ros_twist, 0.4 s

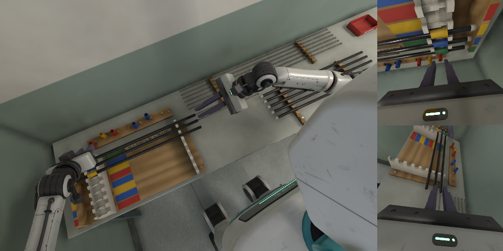R 490 -10 106, 27 72 -64, 96 -12 26, 17. L 592 429 87, 63 -7 -77, 12 99 0, 28. Base. Camera 201 147 775, 37 -13 -92, -50 -86 -8

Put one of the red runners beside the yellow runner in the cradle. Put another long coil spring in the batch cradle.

right_twist: {linear: {x: 0.012, y: -0.279, z: -0.004}, angular: {x: -0.08, y: -0.31, z: -0.01}}
right_gripper: {position: 0.017}
left_twist: {linear: {x: 0.011, y: 0.001, z: -0.032}, angular: {x: -0.02, y: 0.00, z: 0.01}}
left_gripper: {position: 0.028}
cmd_vel: {linear: {x: 0.000, y: 0.000}, angular: {z: 0.000}}
